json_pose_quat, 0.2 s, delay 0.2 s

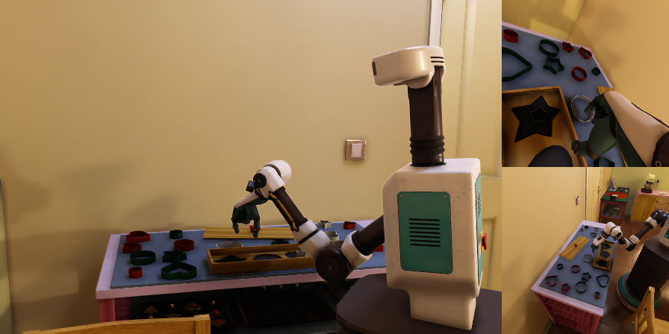R 594 -269 94, 0 0 -100, 99 -16 0, 38, tips 15 10 124, 15 82 125, 7 44 74, -10 42 64, -21 39 59. Base. Camera -116 999 532, 47 -87 -16, -88 -48 0
{"arm": {"position": [0.594, -0.269, 0.094], "rotation": [0.001, -0.762, -0.648, 0.001], "gripper": 0.038, "thumb": [0.015, 0.010, 0.124], "index": [0.015, 0.082, 0.125], "middle": [0.007, 0.044, 0.074], "ring": [-0.010, 0.042, 0.064], "little": [-0.021, 0.039, 0.059]}, "base": [0.000, 0.000, 0.000]}

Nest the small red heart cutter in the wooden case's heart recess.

{"arm": {"position": [0.587, -0.372, 0.094], "rotation": [-0.001, -0.854, -0.521, 0.002], "index": [0.015, 0.083, 0.125], "ring": [-0.010, 0.041, 0.065], "little": [-0.021, 0.039, 0.060]}}
